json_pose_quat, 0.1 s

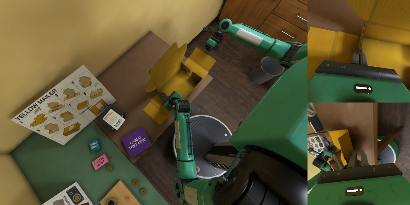R 454 -277 889, 0 70 -72, -1 -72 -70, 13. L 459 56 829, 62 -12 -78, 1 -99 15, 3. Base. Camera 267 288 1694, 24 -18 -95, -72 -70 -6
{"right": {"position": [0.454, -0.277, 0.889], "rotation": [0.376, -0.927, 0.002, 0.003], "gripper": 0.013}, "left": {"position": [0.459, 0.056, 0.829], "rotation": [0.072, 0.943, 0.028, 0.325], "gripper": 0.003}, "base": [0.000, 0.000, 0.000]}

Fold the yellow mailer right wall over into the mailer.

{"right": {"position": [0.454, -0.258, 0.902], "rotation": [0.377, -0.926, 0.002, 0.003], "gripper": 0.014}, "left": {"position": [0.459, 0.054, 0.826], "rotation": [0.042, 0.943, 0.018, 0.329], "gripper": 0.000}}
